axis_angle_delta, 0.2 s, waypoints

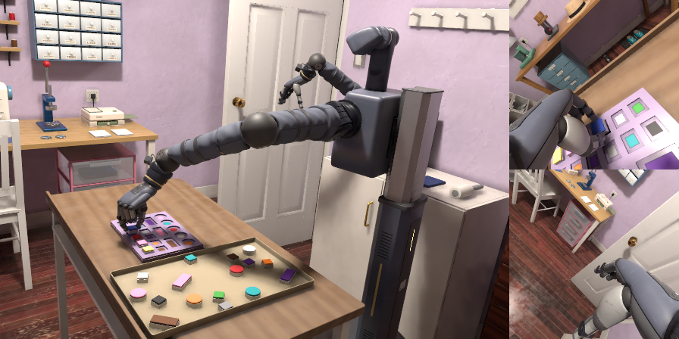R 540 -184 313, 0 0 -100, 100 0 0, 96, tips 15 -12 123, 21 106 124, 4 106 125, -13 107 122, -28 104 102. L 374 736 42, 0 0 -100, -21 -98 0, 11, tips 15 -28 124, 15 -64 125, 7 -45 63, -10 -42 56, -22 -42 51. Camera -648 1389 616, 63 -72 -30, -73 -67 8

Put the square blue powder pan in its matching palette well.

right position: 0.0 0.0 0.0; rotation: 0.01 0.17 -0.99 0.1
left position: -0.1 0.0 -0.5; gripper: 0.0; thumb: 0.1 -1.1 -0.3; index: 0.2 1.1 -0.3; middle: 0.0 0.0 0.0; ring: 0.0 0.0 0.0; little: 0.0 0.0 0.0
